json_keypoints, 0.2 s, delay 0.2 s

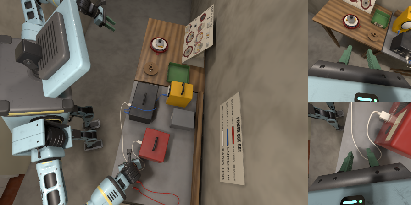R 357 -421 893, -1 28 -96, 100 9 1, 40. L 438 418 1089, 70 -14 -70, -20 -98 0, 45. Base. Camera 378 -464 1912, 20 34 -92, 96 -27 11
{"right": {"points": [358.4, -454.4, 1007.8, 326.7, -423.7, 892.2, 386.8, -418.5, 892.8]}, "left": {"points": [354.2, 434.6, 1173.0, 431.6, 385.8, 1088.9, 444.4, 449.3, 1088.8]}, "base": [0.0, 0.0, 0.000]}

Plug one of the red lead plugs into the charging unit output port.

{"right": {"points": [380.5, -498.6, 999.4, 340.8, -478.1, 884.1, 396.3, -454.5, 884.9]}, "left": {"points": [354.4, 434.7, 1173.0, 431.7, 385.9, 1088.8, 444.6, 449.4, 1088.8]}, "base": [0.2, -0.1, 0.000]}
